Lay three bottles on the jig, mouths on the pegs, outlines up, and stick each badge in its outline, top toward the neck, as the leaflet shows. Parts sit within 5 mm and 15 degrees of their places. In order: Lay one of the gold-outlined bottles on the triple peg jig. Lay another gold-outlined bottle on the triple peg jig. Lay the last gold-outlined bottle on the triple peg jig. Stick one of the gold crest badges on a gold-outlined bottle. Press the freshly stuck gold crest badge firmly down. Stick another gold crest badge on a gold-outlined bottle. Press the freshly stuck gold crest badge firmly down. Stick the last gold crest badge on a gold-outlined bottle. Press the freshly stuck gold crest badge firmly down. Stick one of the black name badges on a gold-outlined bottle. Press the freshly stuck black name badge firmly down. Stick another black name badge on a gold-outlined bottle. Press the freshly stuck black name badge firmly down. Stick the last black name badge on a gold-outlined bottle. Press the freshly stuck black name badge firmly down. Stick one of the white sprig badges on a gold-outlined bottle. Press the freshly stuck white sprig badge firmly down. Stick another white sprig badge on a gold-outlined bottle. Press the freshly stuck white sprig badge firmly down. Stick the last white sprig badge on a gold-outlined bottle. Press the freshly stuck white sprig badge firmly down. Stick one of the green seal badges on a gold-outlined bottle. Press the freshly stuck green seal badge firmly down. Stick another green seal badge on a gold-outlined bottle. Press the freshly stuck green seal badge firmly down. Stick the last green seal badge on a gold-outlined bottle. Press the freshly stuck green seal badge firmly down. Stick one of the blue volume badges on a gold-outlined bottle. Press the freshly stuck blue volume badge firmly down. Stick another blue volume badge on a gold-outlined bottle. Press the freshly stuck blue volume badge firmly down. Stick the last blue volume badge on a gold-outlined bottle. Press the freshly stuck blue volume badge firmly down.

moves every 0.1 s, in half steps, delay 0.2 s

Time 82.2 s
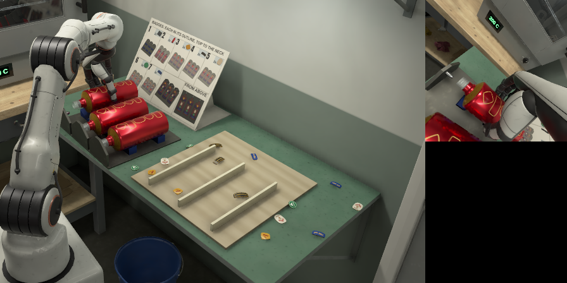C533 R421718648528596498435520573076t521517677i530614678m506614678r482612673l461611655e416631527

R496498495502500499500
R495502494503500496500
R492504493505500496500
R491504491505502496500
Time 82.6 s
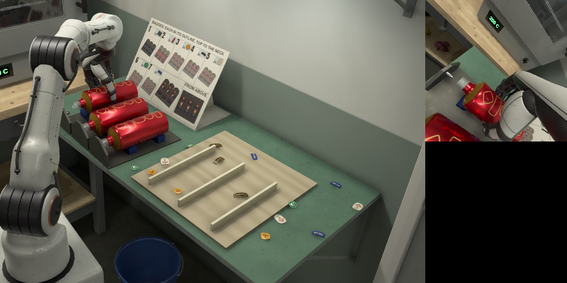C533 R421718648528596499435520574076t521517677i530614678m506614678r482611673l461611655e416630527

R494502492
R500504496
R501506497
R501506497
